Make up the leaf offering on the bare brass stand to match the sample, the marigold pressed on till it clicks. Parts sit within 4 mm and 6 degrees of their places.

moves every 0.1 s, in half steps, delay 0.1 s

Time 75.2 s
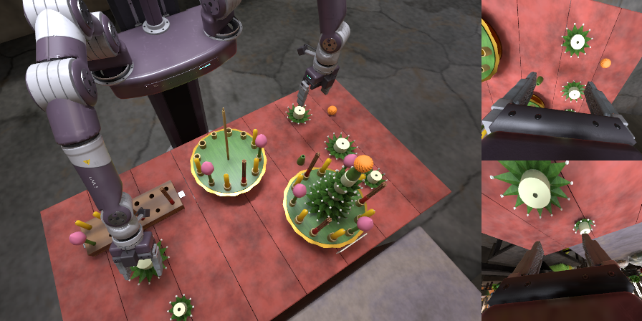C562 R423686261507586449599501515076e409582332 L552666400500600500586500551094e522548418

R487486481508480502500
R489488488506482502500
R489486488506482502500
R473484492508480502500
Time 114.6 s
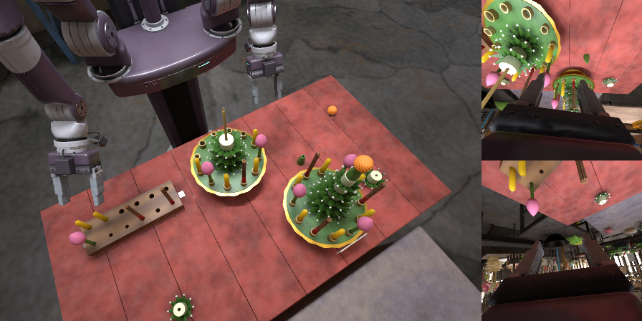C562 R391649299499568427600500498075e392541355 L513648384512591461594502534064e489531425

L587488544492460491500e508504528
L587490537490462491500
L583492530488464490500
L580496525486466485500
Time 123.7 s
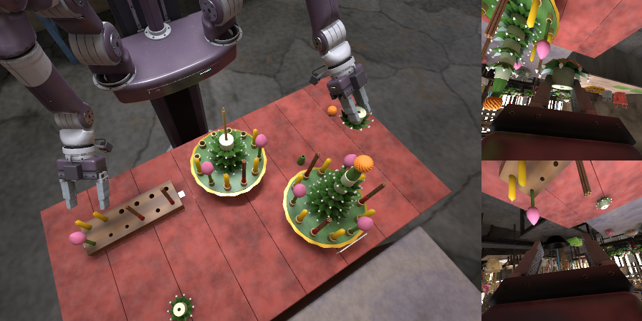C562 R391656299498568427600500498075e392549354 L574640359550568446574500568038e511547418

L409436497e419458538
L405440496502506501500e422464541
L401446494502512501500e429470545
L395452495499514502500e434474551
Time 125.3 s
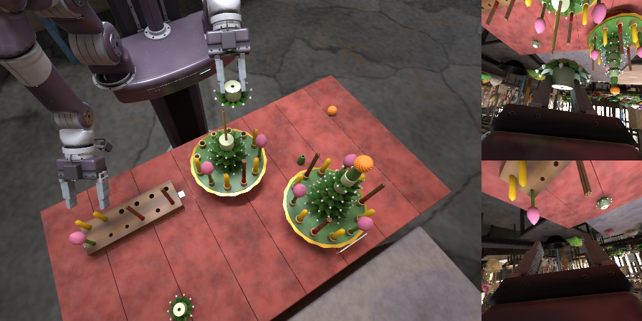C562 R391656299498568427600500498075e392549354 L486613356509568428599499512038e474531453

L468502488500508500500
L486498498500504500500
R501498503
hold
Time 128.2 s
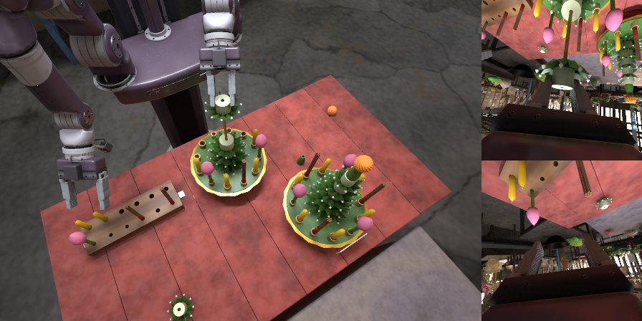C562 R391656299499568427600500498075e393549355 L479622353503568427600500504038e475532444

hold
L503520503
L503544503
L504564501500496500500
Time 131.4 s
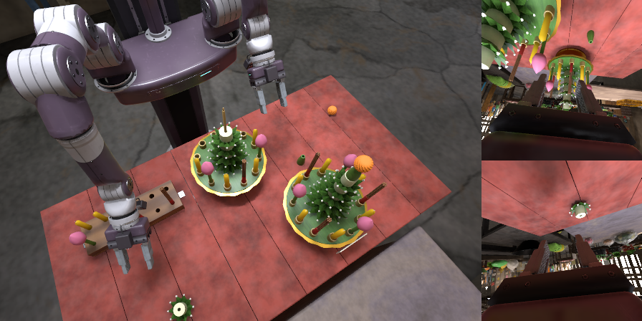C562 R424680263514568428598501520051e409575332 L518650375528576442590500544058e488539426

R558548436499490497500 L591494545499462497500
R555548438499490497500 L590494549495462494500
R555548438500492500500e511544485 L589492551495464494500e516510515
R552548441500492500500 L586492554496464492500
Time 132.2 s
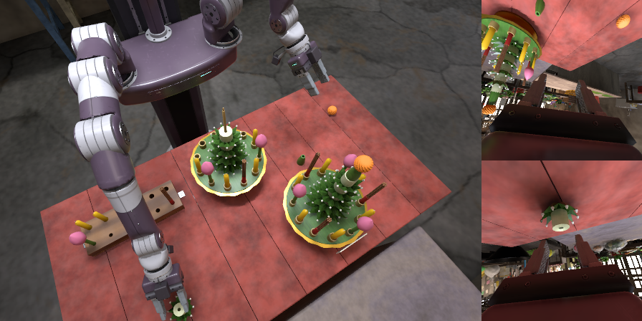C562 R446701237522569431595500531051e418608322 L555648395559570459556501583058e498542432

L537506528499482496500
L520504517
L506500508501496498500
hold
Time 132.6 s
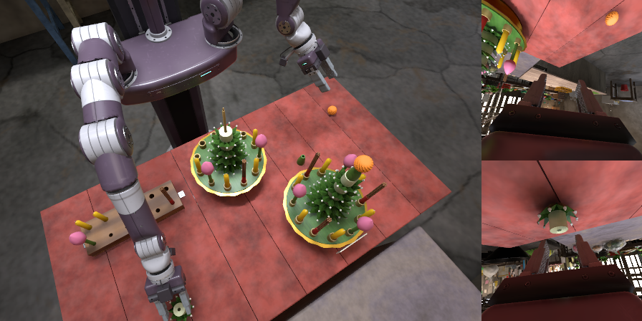C562 R447702237523568431595500531051e419612322 L562649399564569465548500588058e503544431

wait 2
L499498502
hold
R499498502 L497498501
hold
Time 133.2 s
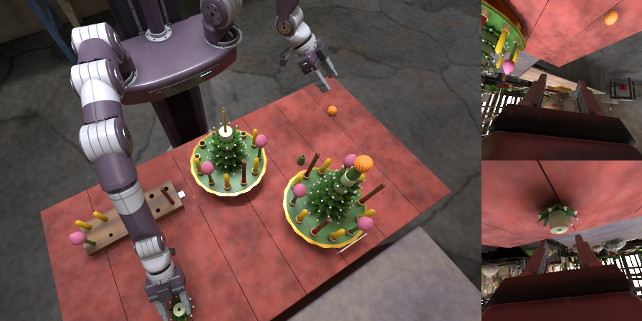C562 R447702237523568431595500531051e419612322 L562649399564568466547500588058e502544431

hold
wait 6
R500514500
R500530500
R500534500
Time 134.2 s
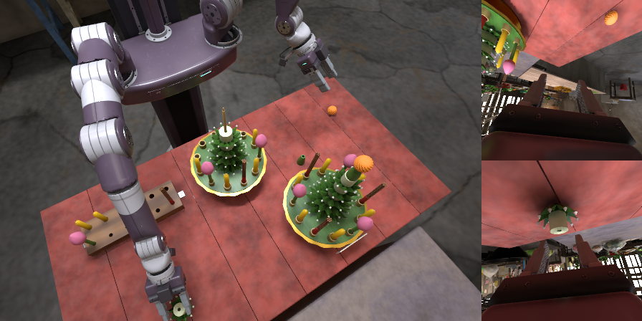C562 R447704236523568431595500531051e419613322 L562649399564568466547500588058e502544431

R497528501
R497514501
hold
R499496502
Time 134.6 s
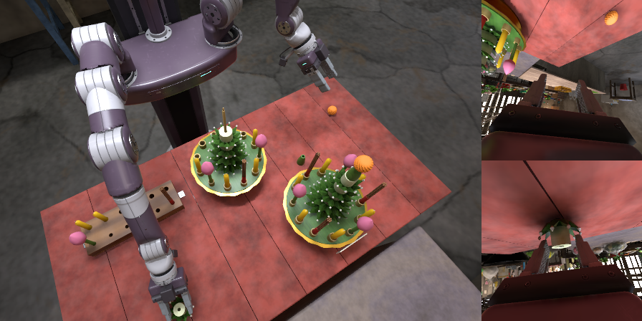C562 R447710236523568431595500531051e418620322 L562649399564568466547500588058e502544431

R499498502500500500460
R499498502500500500460
R499496502500500500466
hold
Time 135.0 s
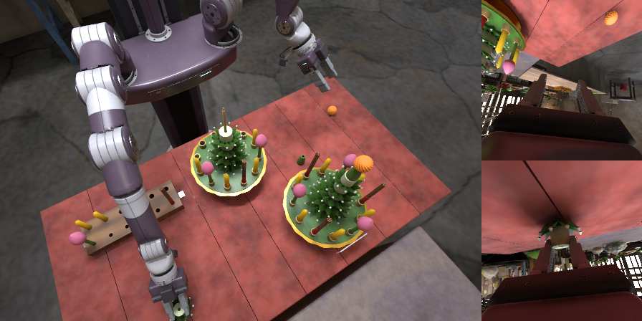C562 R447710236523568431595500531031e418620322 L562649399564568466547500588058e502544431

R499494502
R501476509
R504456522500498500500
R510440543500496500500
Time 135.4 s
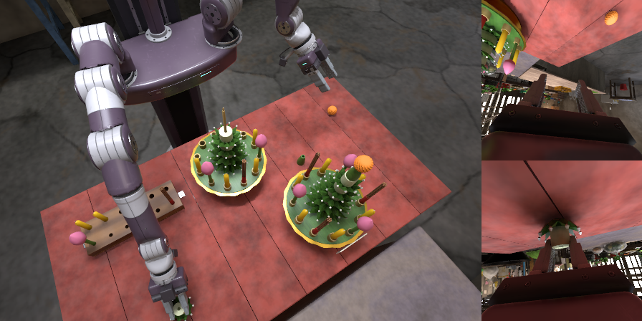C562 R447708237523568430595500531030e419617322 L562649399564568466547500588058e502544431

R516430562500496500500
R519426573500496500500
R520426577502496501500 L499498502
R520428577502496501500
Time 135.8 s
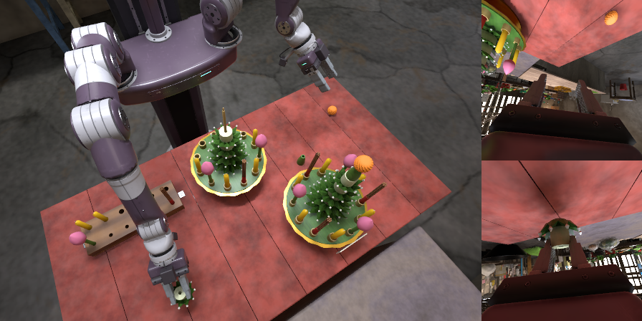C562 R450694249525568431594500534030e422597325 L562649399565568466547500588058e502544431

R520428577502496501500
R520430577500494500500
R520430577500494500500
R519430579502494501500
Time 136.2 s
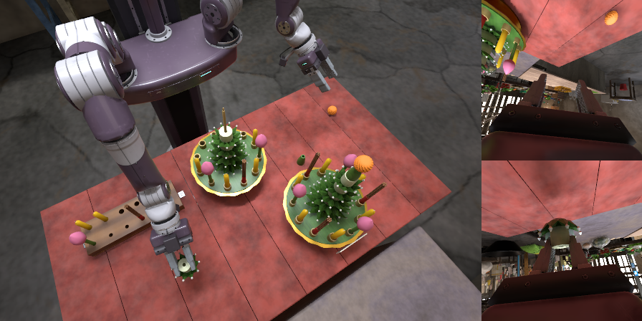C562 R454678266527568432593500537030e424577334 L562649399564568466547500588058e502544431

R521428580502492501500
R521430580500490500500
R521430582500488500500
R521430582503488499500
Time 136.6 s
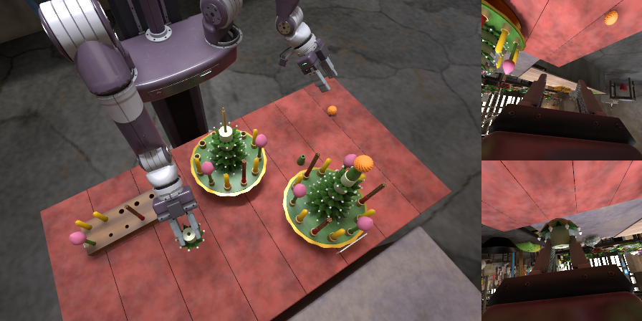C562 R459663283531568433591501542030e425561347 L562649399564568466547500588058e502544431

R521430580503486499500
R523428581500484500500
R523428582500482500500
R523428582502480501500
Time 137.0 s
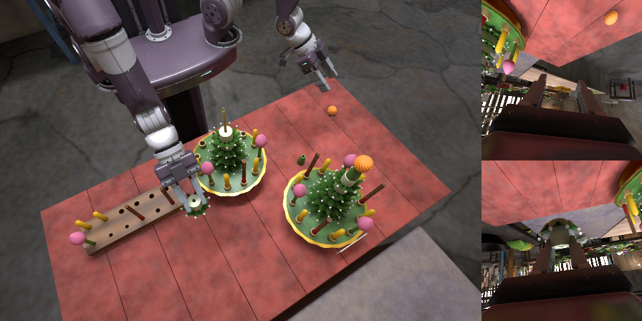C562 R463649298536568436587500550030e421547363 L562649399564568466547500588058e502544431

R523428582502476501500
R522430584500474500500
R521430586500472500500
R523430587502472501500
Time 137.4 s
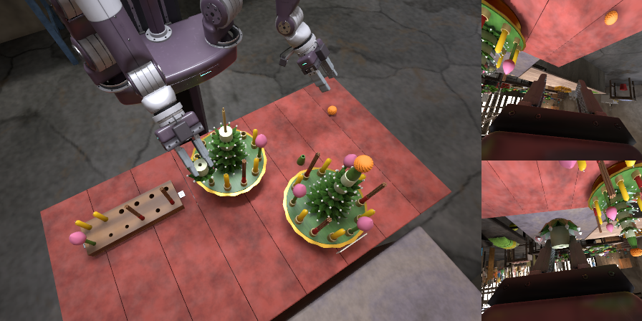C562 R468634315545568443578500562030e412537380 L562649399564568466547500588058e502544431

R523434589502470501500
R523436593503470499500
R525442596503470499500
R525456600500470500500
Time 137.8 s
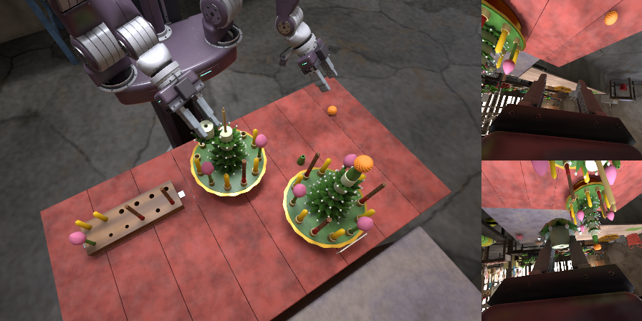C562 R473618336557568455562500579030e399533394 L562649399564568466547500588058e502544431

R527476596500472500500
R533494569503478499500
R534506538502486501500
R522508517
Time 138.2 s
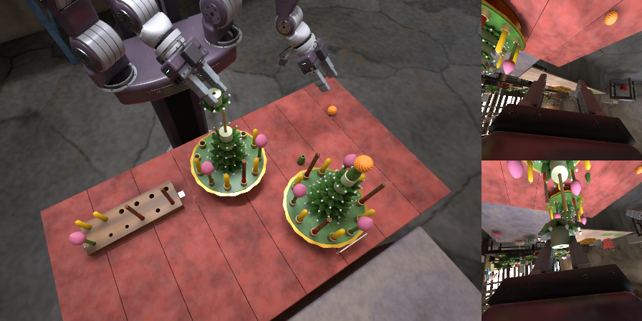C562 R478612353565568466546501589030e391532399 L562649400564568466547500588058e502544431

hold
hold
hold
hold
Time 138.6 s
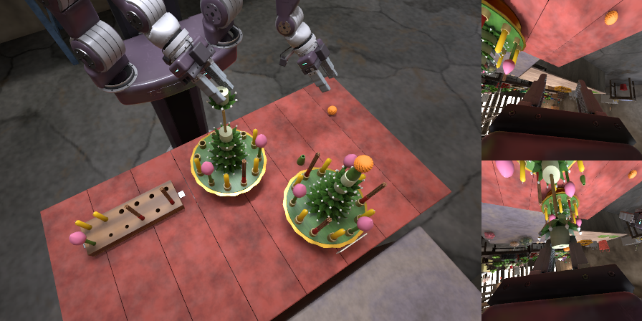C562 R481614355565569468543500590030e393532398 L562649399564568466547500588058e502544431

R500498500
hold
hold
hold
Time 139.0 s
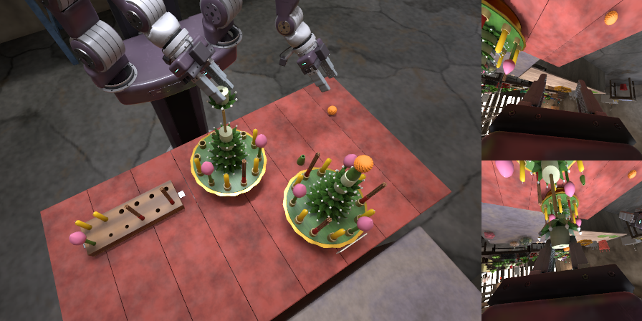C562 R481613355566569468543500590030e393532398 L562649399564568466547500588058e502544431

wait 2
R498506499
R499514497
R499520497
R496524499
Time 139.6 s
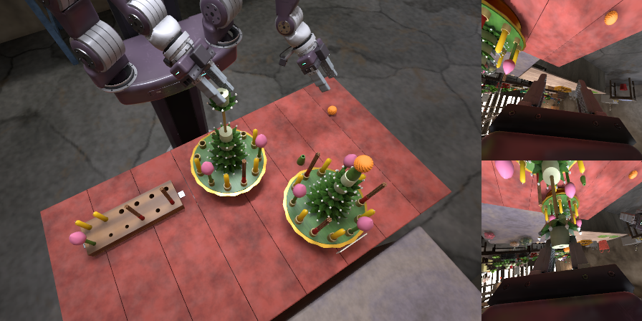C562 R481616355566568468543500590030e395532397 L562649400564568466547500588058e502544431

R496522501
R497516501
R497512501
R497510501
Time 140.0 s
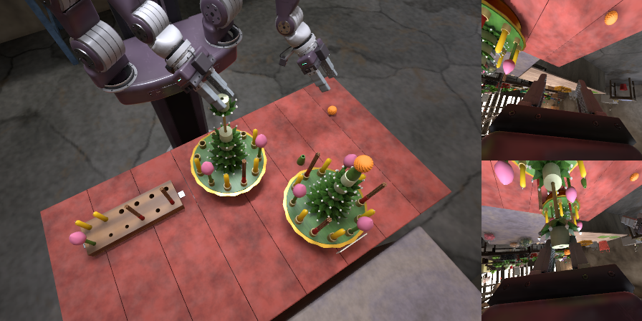C562 R481620355566568468543500590030e398533396 L562649399564568466547500588058e502544431

hold
hold
hold
R498518499
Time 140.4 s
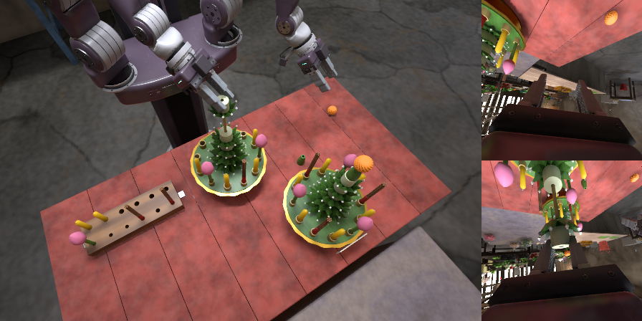C562 R481621355566568468543500590030e399533395 L562649399564568466547500588058e502544431

R498540499500498500500
R500560500500492500500
R499570502500486500500
R499566504501484498500e551528464 Le502500501
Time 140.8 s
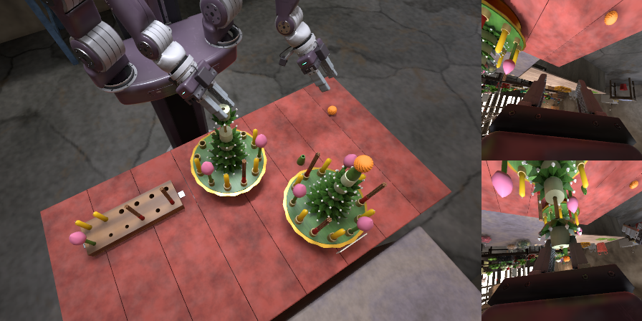C562 R481631355567569471540500592030e406534391 L562649400564568466547500588058e502544431

R497558503501486498500e544530466
R497542501500490500500
R497528501
R497512501
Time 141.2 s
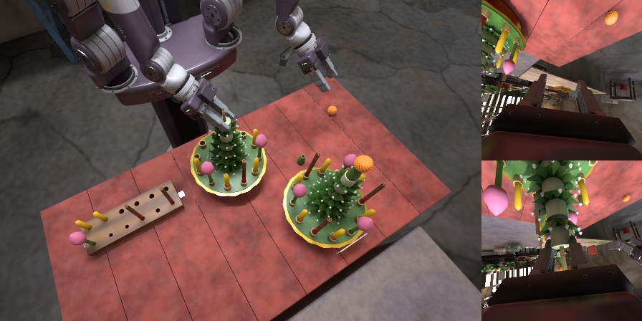C562 R482643355569568477531500595030e416540384 L562649399564568466547500588058e502544431

hold
hold
hold
R497500501500500500521
hold
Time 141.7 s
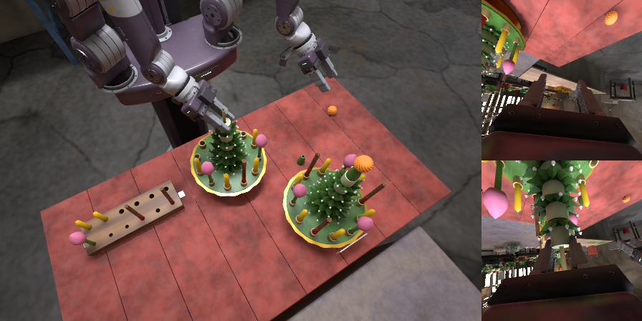C562 R482644355569568477531500595030e418541383 L562649399564568466547500588058e502544431

hold
R498498499
R493492502 L495500494
R482474505 L493502481500502500500
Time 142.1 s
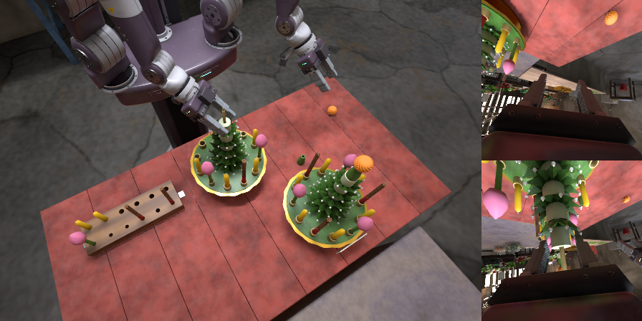C562 R481644355569568477531500595051e418541383 L562649399564568466547500588058e502544431

R461464505501502503500 L487516467500508500490
R437466495503506509500 L482546450500514500500
R419484479506510514500 L480572442500518500500
R413510456507518517500 L480584437500520500500
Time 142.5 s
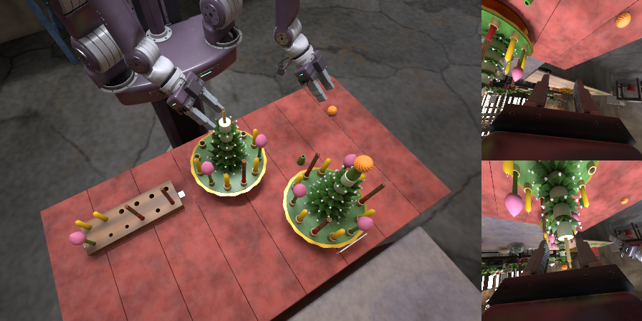C562 R471637355566571476534500594051e407536388 L560656391562569461553500585048e506548426

R415524438506526514500 L480588437498520499500
R418518426503534509500 L480588437498520499500
R417506422501538504500 L477588438500520500500
R419496424499538502500 L477588440500518500500
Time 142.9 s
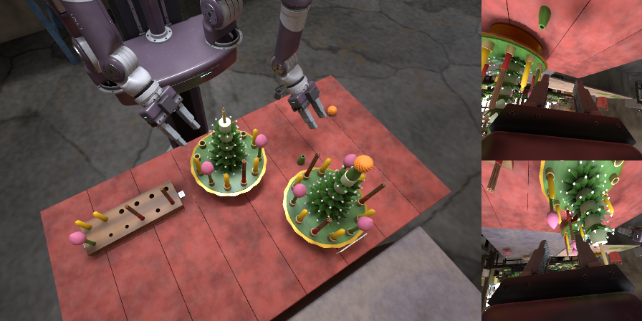C562 R454641342554577468552499585051e402535387 L556676377556569453565500576048e517564411

R423490426497538501500 L479586445498516499500
R425488426496540499500 L481584448498512499500
R426488429496538499500 L482572457498508499500
R424486428494538498500 L486556471500506500500
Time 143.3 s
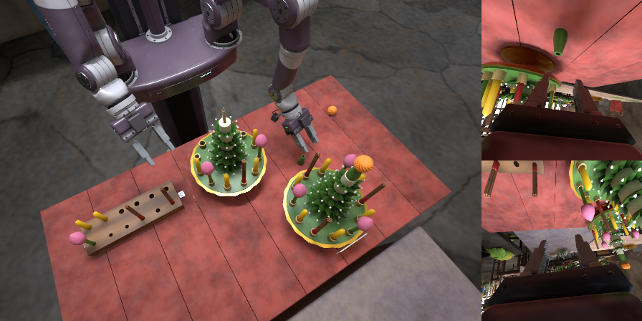C562 R438640326544577453573499568051e399535385 L552695365551568447572500569048e521584399

R423486430494540498500 L493538483
R424490434494540498500 L495516494
R423494438494538500500
R421498444494538500500
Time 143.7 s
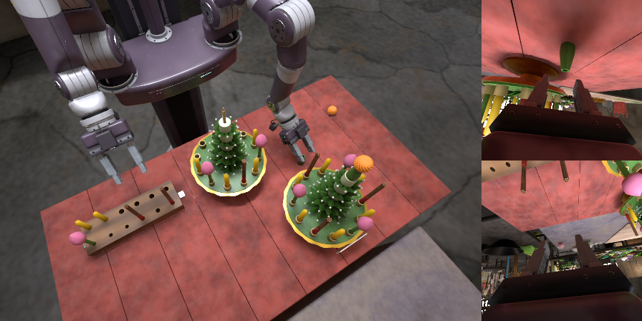C562 R422638311531574440589499545051e397536382 L550702362550568447573499568048e520593394

R419502450494538500500
R418510460494538500500
R419520471492538500500
R419532483492538500500
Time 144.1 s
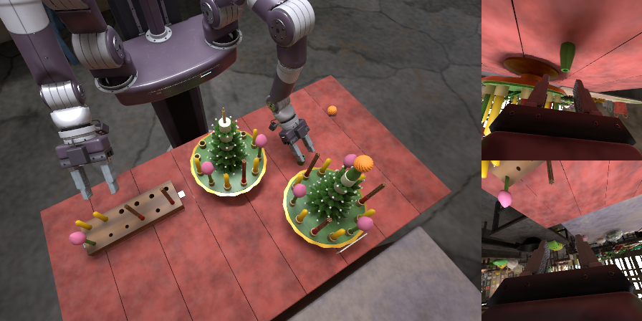C562 R406640301515571431598499520051e395539377 L550701362550568447573499568048e520592394

R426538494493532502500
R446534498495524503500
R466526500497516501500
R483512501
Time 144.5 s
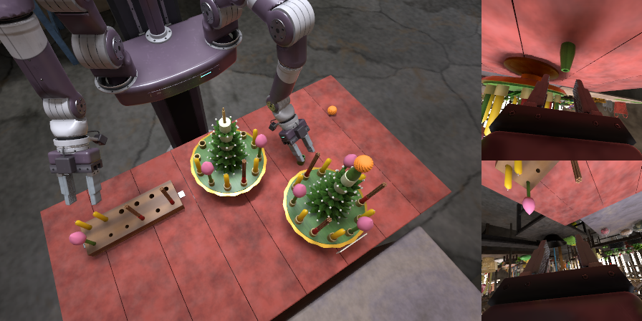C562 R393648299500569427600500500051e393543368 L550701362550568447573499568048e520592394

hold
hold
hold
hold
hold
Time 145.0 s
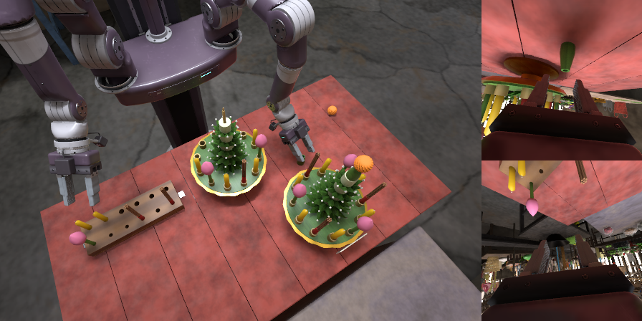C562 R392649299499568427600500498051e393545366 L550701362550568447573499568048e520592394

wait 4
L501516503
L501536503
L501546503
L499548504
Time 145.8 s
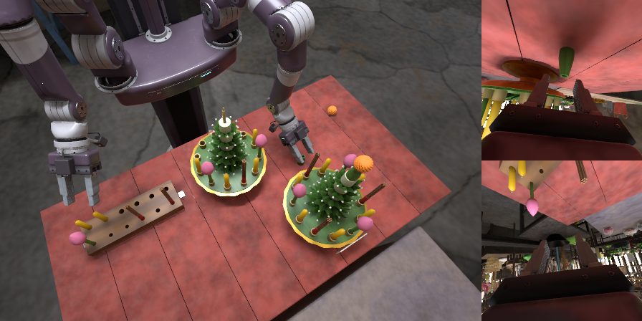C562 R391649299499568427600500498051e393545366 L551705362550568447573499568048e521596394

L499542504
L499532502
L499516502
L499504502
